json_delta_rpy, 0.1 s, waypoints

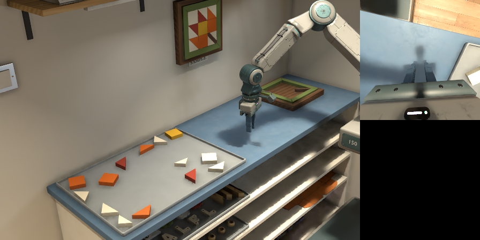R 394 -390 70, -1 1 -100, 96 28 -1, 24. Base. Camera 1689 618 918, -60 -66 -44, -72 69 -5

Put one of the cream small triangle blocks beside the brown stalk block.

{"arm": {"position": {"x": 68.7, "y": 10.4, "z": -0.5}, "rotation": {"roll": -0.4, "pitch": -0.3, "yaw": -4.0}}, "base": {"forward": -0.3, "left": 0.0, "turn_left": 0.0}}
